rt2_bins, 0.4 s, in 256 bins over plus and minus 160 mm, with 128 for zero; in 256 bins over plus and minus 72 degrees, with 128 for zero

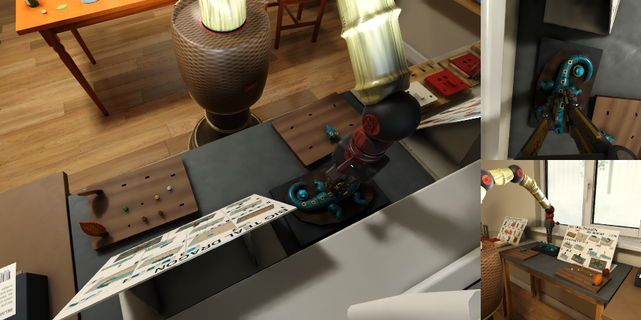R 718 -98 104, 0 0 -100, -100 -7 0, 9. Camera 806 -441 694, -43 27 -86, 56 83 -2

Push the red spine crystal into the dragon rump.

0 129 126 127 128 128 128 255
